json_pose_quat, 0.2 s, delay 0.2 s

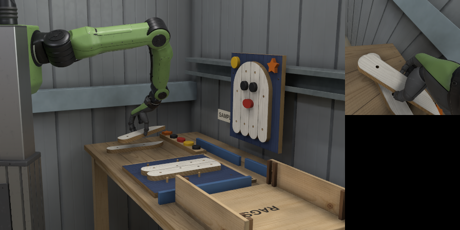R 408 -384 76, 5 0 -100, 53 85 3, 49, tips 16 14 124, 24 78 126, 6 78 125, -10 43 56. Base. Camera -1333 -673 486, 98 8 -19, 8 -100 0
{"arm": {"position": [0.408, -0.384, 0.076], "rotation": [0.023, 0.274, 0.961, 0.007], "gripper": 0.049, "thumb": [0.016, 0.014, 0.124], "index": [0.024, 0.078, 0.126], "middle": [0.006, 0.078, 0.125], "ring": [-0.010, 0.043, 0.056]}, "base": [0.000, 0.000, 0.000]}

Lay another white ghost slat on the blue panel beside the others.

{"arm": {"position": [0.398, -0.374, 0.075], "rotation": [-0.002, 0.221, 0.975, 0.006], "gripper": 0.034, "thumb": [0.015, 0.023, 0.123], "index": [0.023, 0.073, 0.124], "middle": [0.007, 0.073, 0.124], "ring": [-0.010, 0.042, 0.056]}}
